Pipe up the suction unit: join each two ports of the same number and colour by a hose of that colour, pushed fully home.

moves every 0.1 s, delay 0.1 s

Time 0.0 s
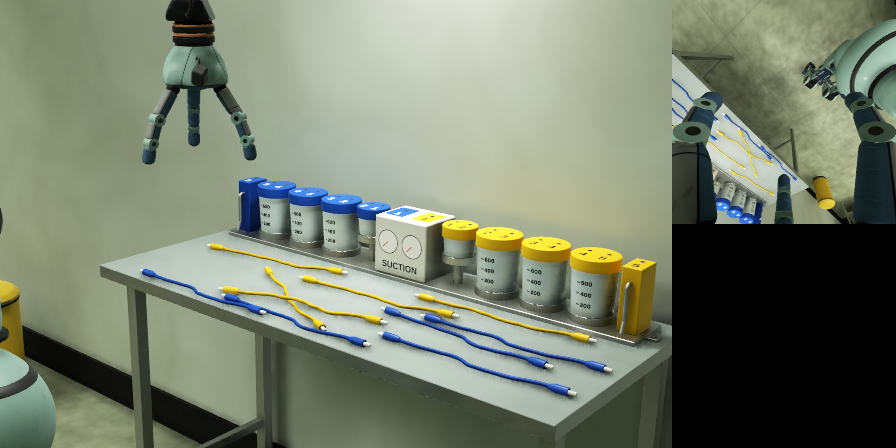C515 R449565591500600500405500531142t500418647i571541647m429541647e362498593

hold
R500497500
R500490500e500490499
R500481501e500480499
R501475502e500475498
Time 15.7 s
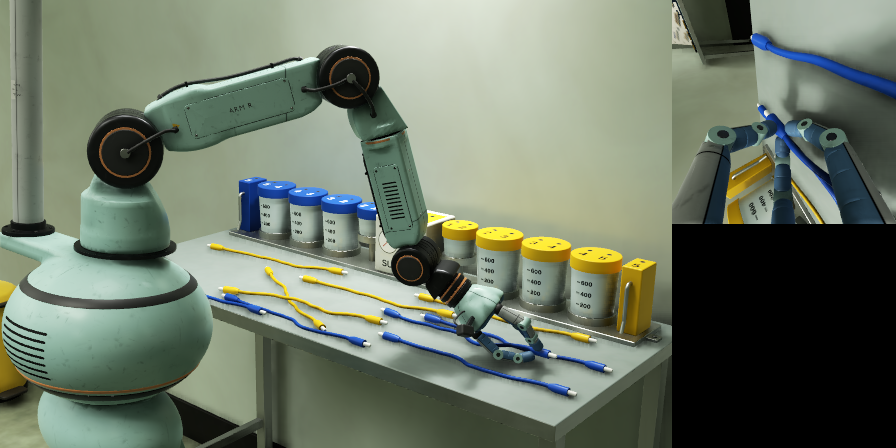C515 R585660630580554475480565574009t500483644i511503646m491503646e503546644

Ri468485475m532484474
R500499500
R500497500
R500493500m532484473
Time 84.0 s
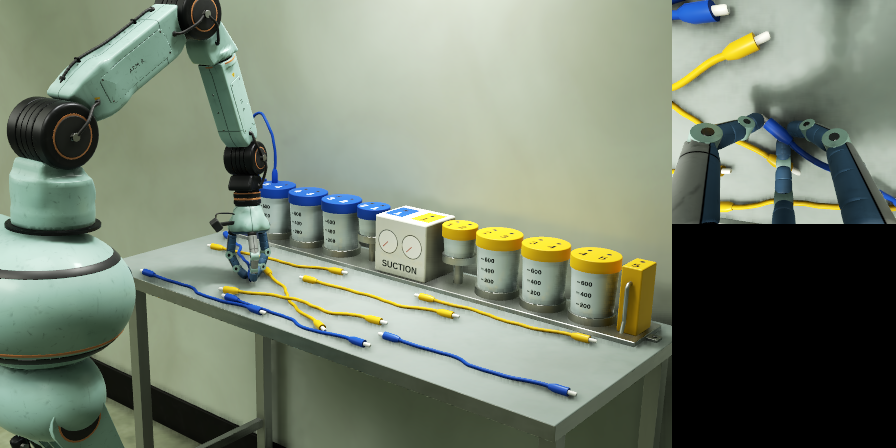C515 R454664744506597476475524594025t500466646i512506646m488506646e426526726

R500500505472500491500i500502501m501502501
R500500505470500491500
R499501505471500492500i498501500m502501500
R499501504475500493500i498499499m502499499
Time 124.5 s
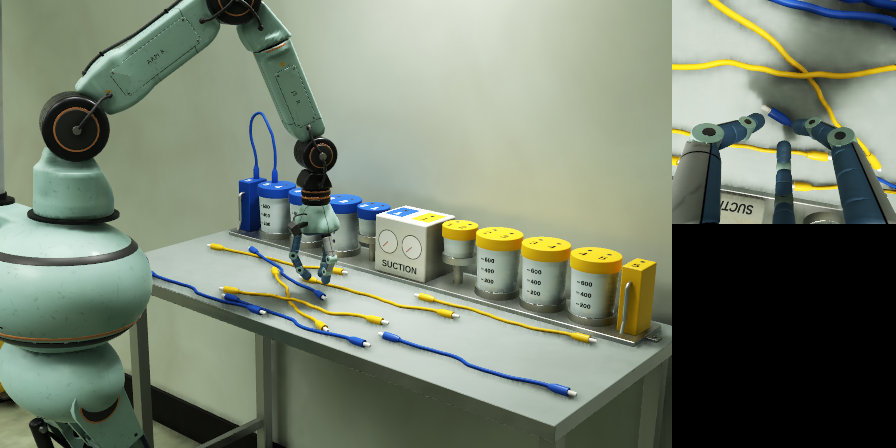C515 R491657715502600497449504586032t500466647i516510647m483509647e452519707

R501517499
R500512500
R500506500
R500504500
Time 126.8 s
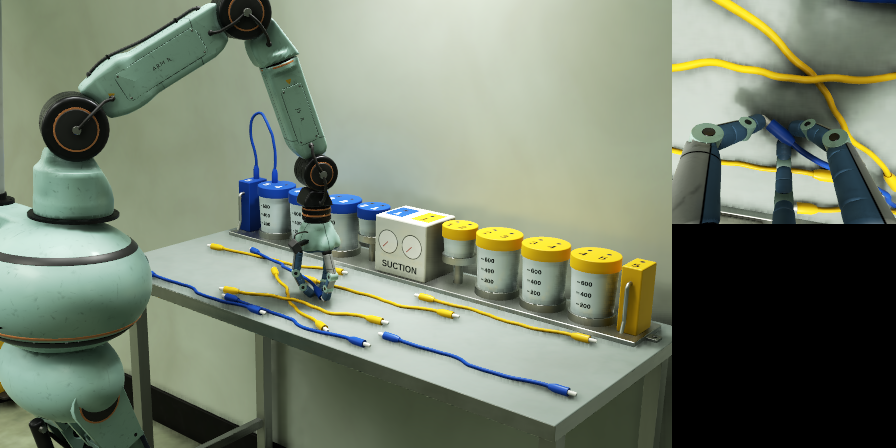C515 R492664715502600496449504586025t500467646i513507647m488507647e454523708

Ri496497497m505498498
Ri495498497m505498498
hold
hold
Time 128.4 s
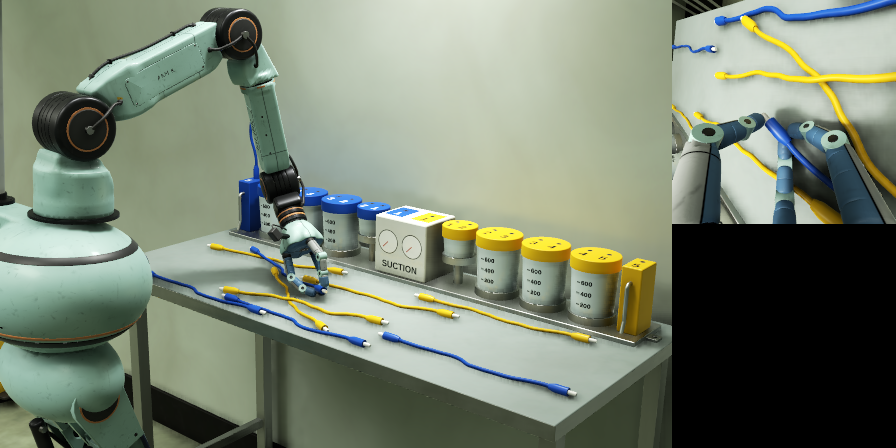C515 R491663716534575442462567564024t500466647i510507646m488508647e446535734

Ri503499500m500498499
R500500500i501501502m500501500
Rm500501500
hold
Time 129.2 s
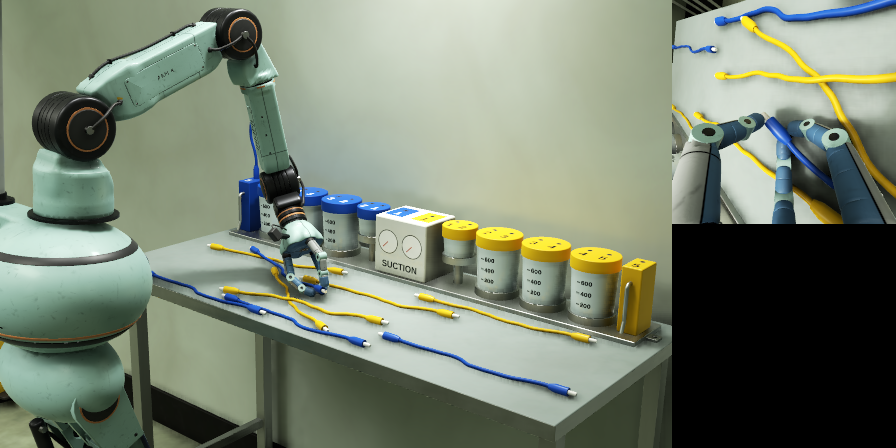C515 R491663716535574442463568564025t500467647i512506647m488507646e446536736

R497499502503505471500t500513500m499501500
R498497500509502475500t500507500
R498496498512501477500t500505497i491495495m508495495
R499496499512500479500t500513492i480489487m520489487
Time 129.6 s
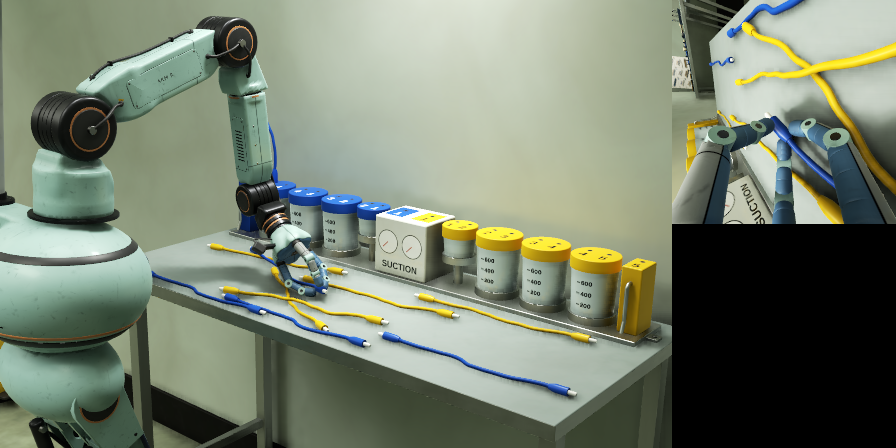C515 R491662716558559443496571570017t500480647i513507647m487508646e443540741

R499497500508500487500t500521487i468482476m531482476
Rt500520489i468484476m531484477
Rt500518490i468484476
hold
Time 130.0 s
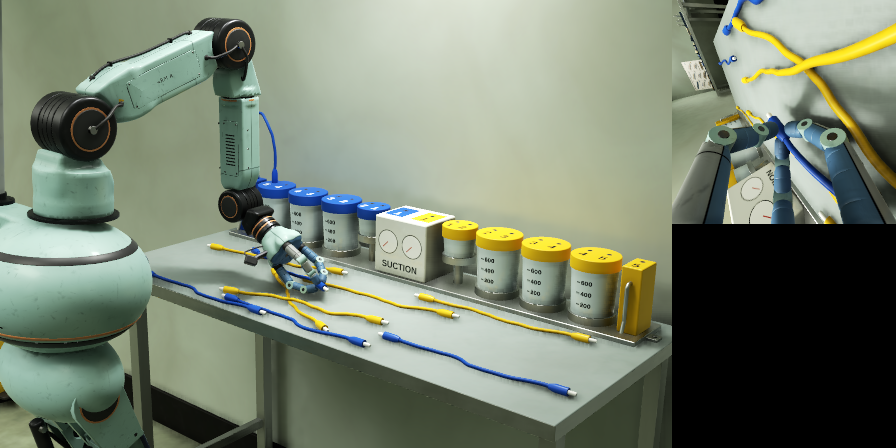C515 R491661716567554449507564576009t500484643i510503645m490503645e442540742

Rm531485476
hold
R500498500i469485475m530486476
R500496500t500517490i470486476m529486477
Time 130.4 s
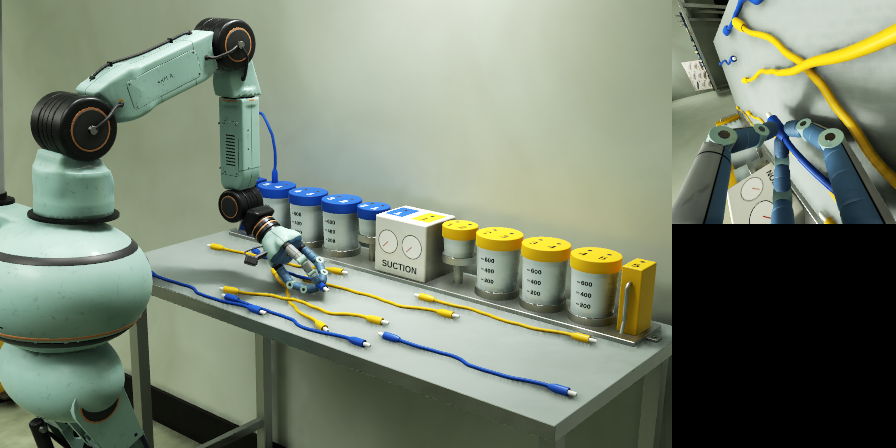C515 R491660716567554449507564576008t500484643i510503646m490502645e442540742

R500493500t500516491i470486477m529487478
R500491500
R500489500i471487478m528487479
R500488500
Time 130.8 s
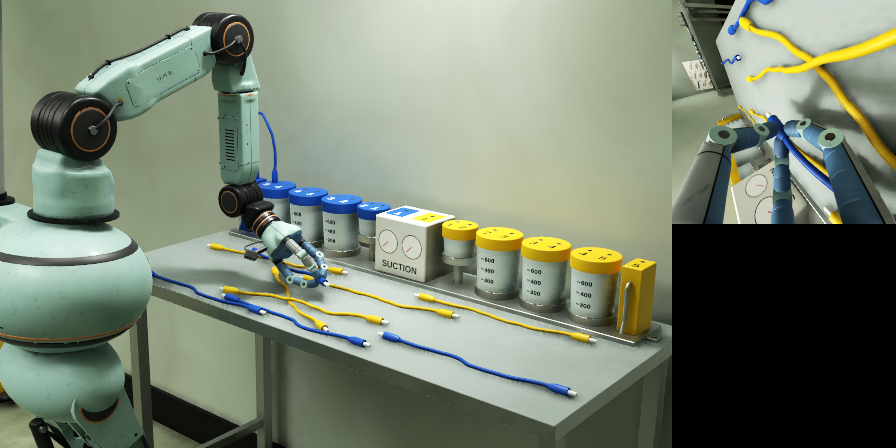C515 R491657716567554449507564576008t500484644i510503646m490502645e441536741

R500492500t500516492m528487480
R500497500i471487479
Rt500515492
Ri472487479m527488480
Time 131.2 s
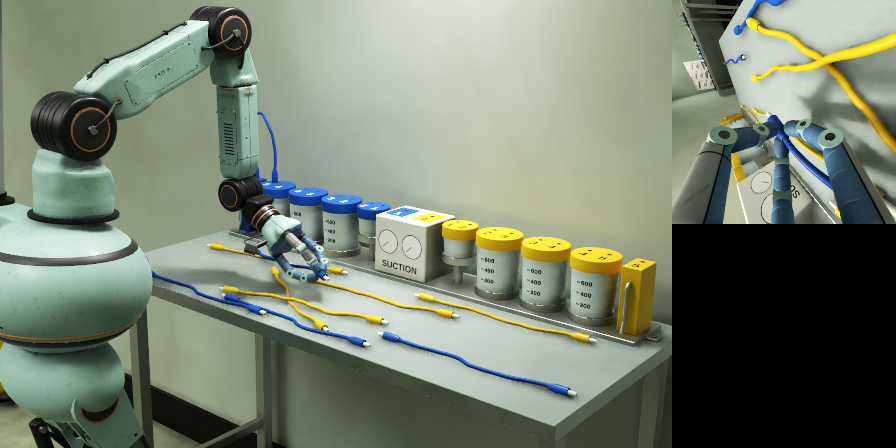C515 R491654716567554448507564576009t500484644i510503646m490502646e440534740

R499499501t500516491i471487478m528487479
R496493507500498501500t500518490i469486476m530486477
R491485514502497501500i469485475m530486476
R485476523506497501500
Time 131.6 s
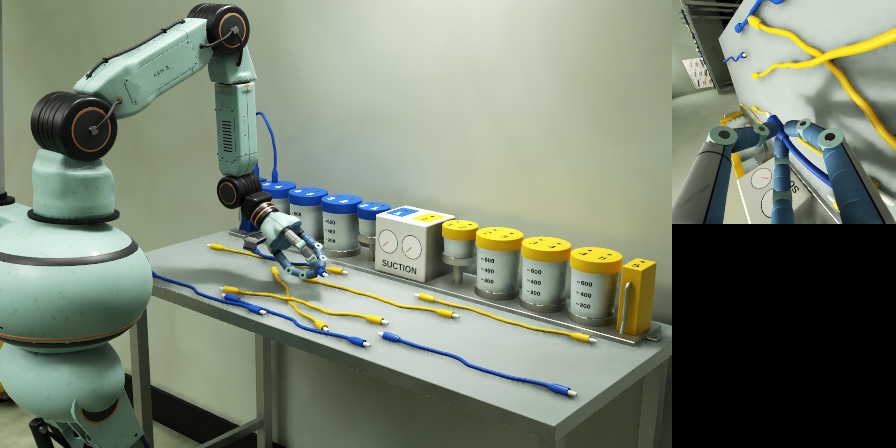C515 R489651719567555451504564577008t500484644i510502646m490502645e437531741

R482471531509498500500
R480471534513500498500
R479473535516501496500
R480474535518502496500
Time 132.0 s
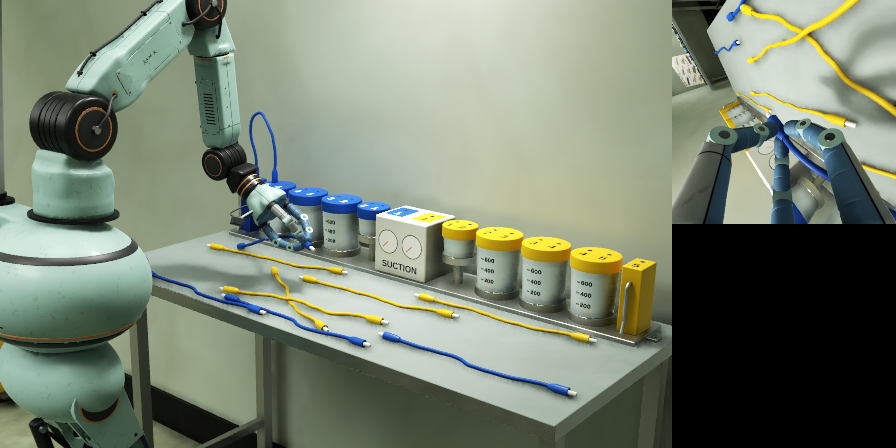C515 R480639734570561463505548588008t500484644i510502646m490502645e425516740

R480475534517503497500
R480475536517502498500
R479475539517501499500
R478477539515501501500
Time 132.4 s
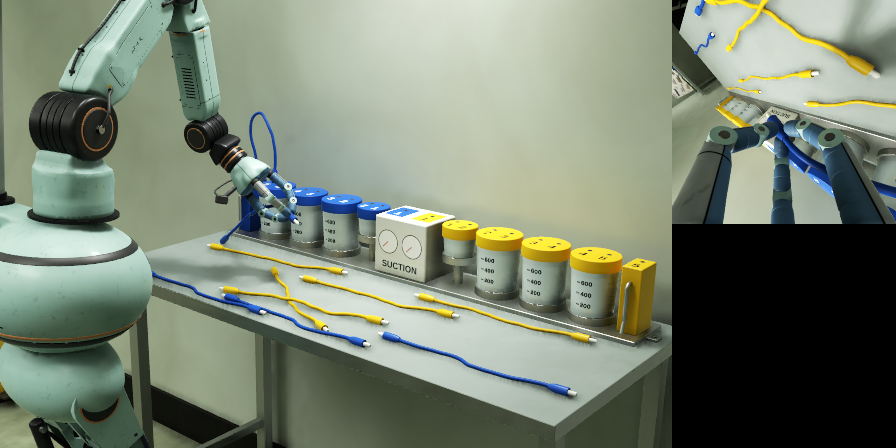C515 R472628751571566477509523597008t500484644i510502646m490502645e413506736

R478478539514500503500
R477479540514498505500
R478480539513497507500
R479481541512496509500
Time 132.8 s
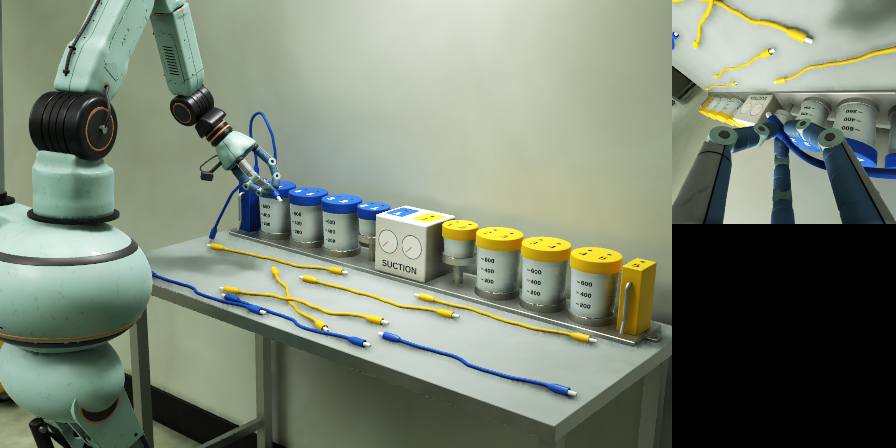C515 R461619769567574493507503600008t500484644i511502646m490502645e404498731

R481483540512495510500
R485485538512494511500
R492487533511492512500
R500492524509490512500
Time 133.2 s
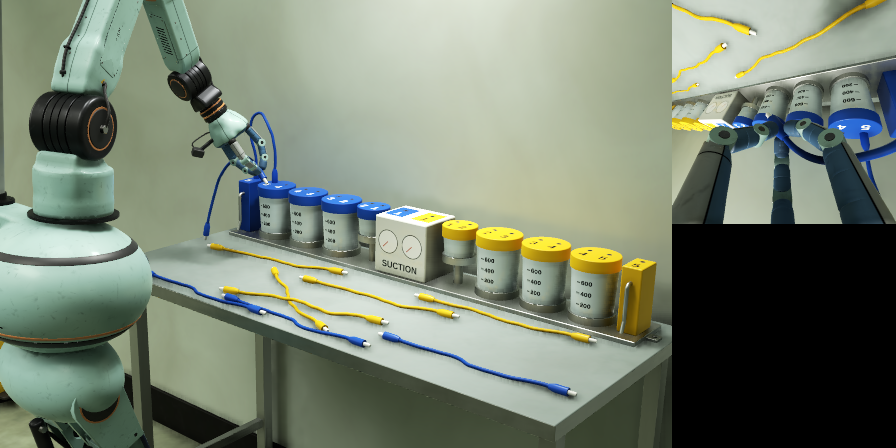C515 R455612786554583512498487599008t500484644i511502646m490502645e401494726

R507495518507488512500
R511498512506488512500
R515500509506488511500
R515501506505488509500
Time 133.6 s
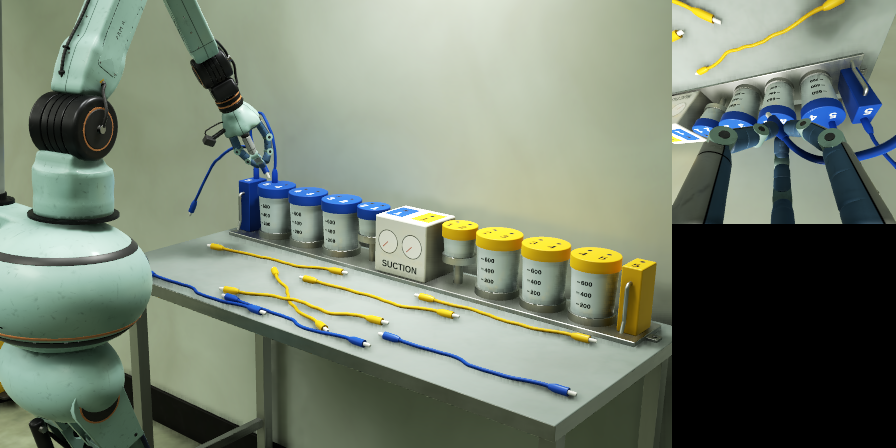C515 R458611792536589528485476596008t500484644i511502646m490502645e406493722

R514501506504490508500
R513501505504491508500
R514502506504489509500
R515502508505488510500
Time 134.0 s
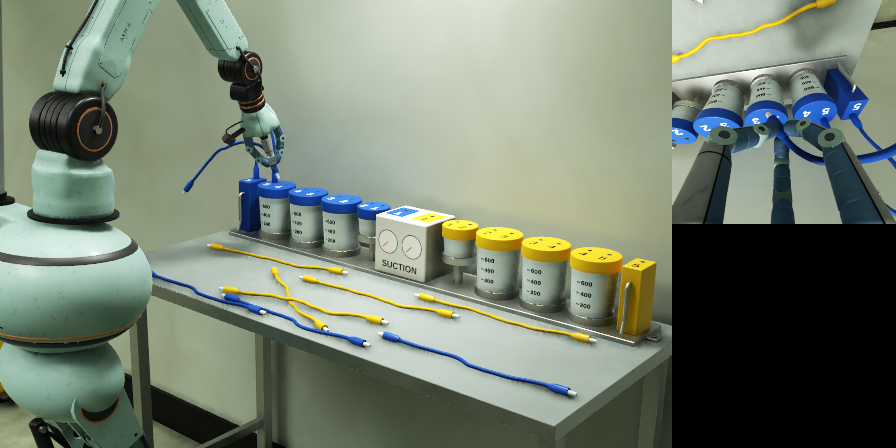C515 R464612795519590538474468591008t500484644i511502646m490502645e413495721

R516502510505486510500
R517501511505485510500
R517502511505485510500
R516504511504484509500
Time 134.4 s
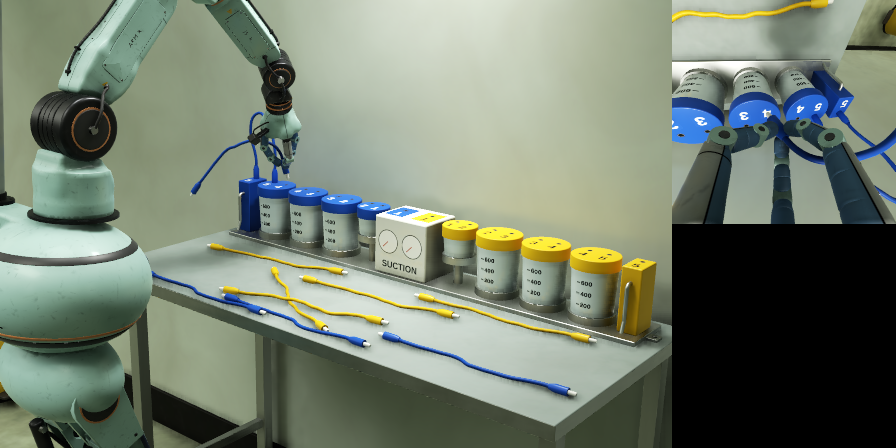C515 R471613800497589546461456581008t500484644i511502646m490502645e424503723

R516505511503484508500
R517505512502484508500
R517505512501483507500
R516506512501483506500
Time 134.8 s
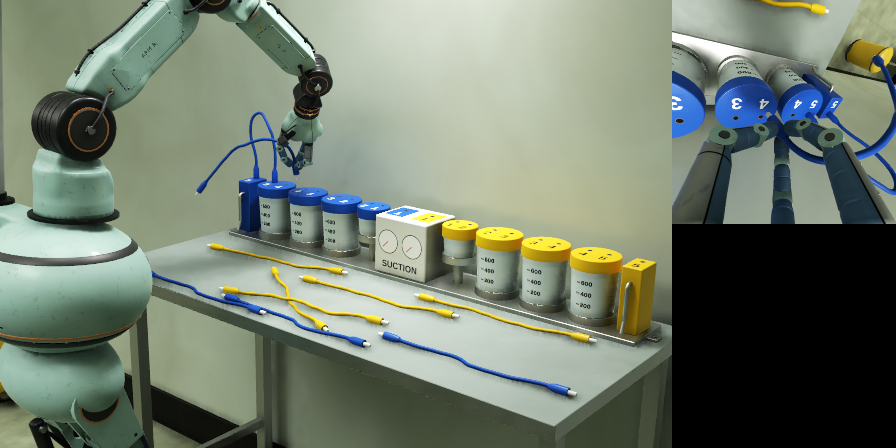C515 R478615805475586545448449568008t500484644i511502646m490502645e436516728

R513505510501486505500
R510504507501490504500
R505502504501495502500
hold
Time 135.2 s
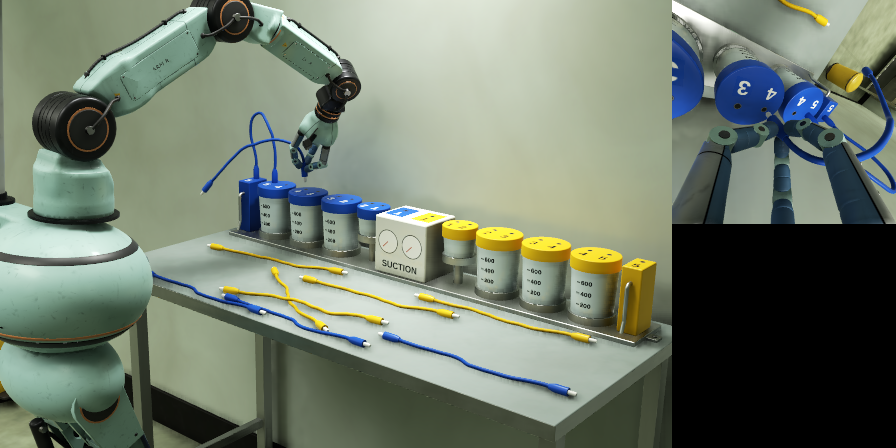C515 R482616808464584541440445559008t500484644i511502646m490502645e443527732

hold
hold
hold
hold
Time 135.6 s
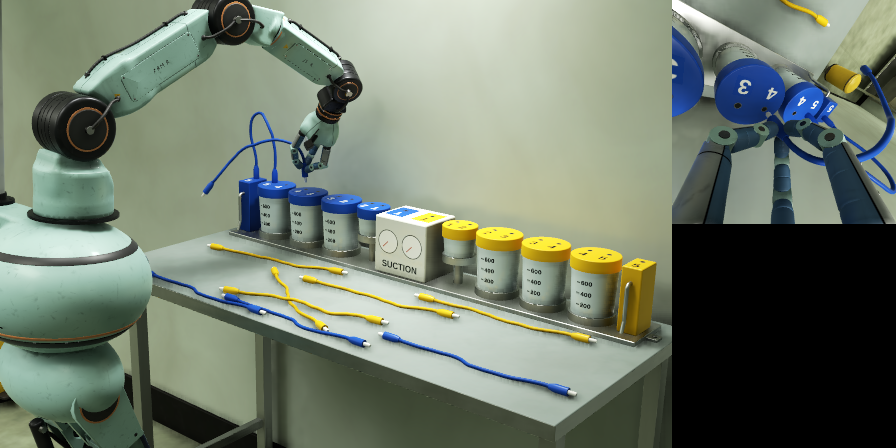C515 R482616808464584541440445559008t500484644i511502646m490502645e443527732

hold
hold
hold
hold
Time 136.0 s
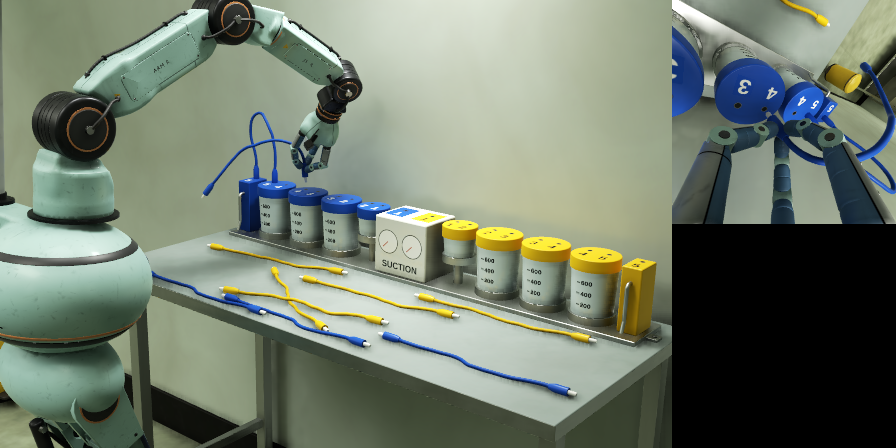C515 R482616808464584541440445559008t500484644i511502646m490502645e443527732

hold
hold
R501504499500499501500
R502509499500499502500
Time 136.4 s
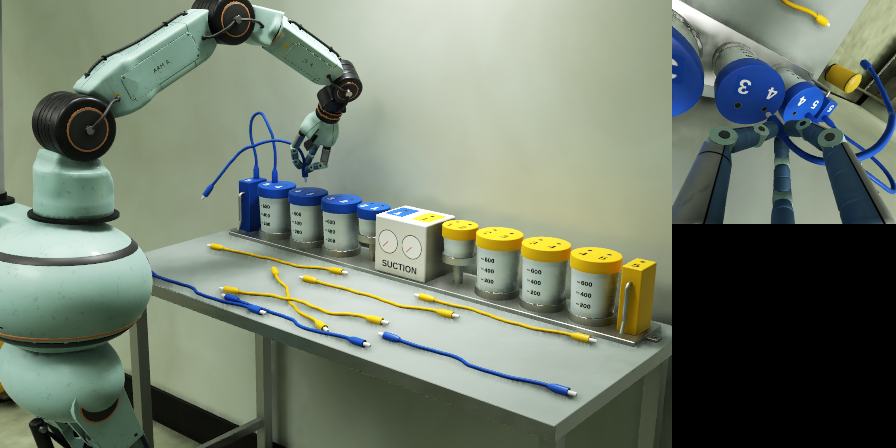C515 R482617808463584541440445558008t500484644i511502646m490502645e443528732

R502510502
R500507505500500501500
R499505506
R499505505
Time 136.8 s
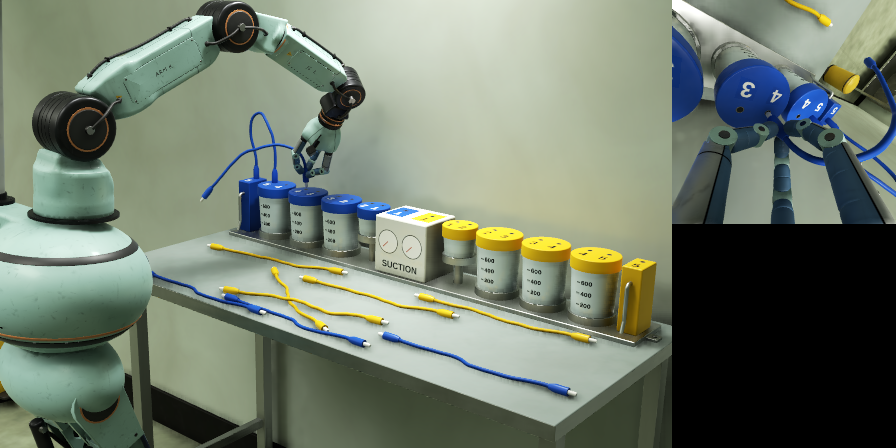C515 R482620809462583541441444558008t500484644i511502646m490502645e445532734

R500504504
R500504504
hold
hold
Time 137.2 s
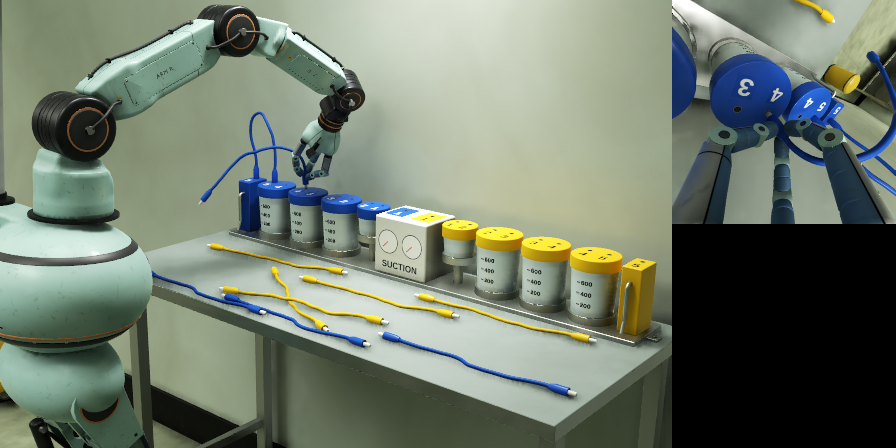C515 R482622810462583541441444558008t500484644i510503646m490502645e445534734

R500501501
hold
hold
hold
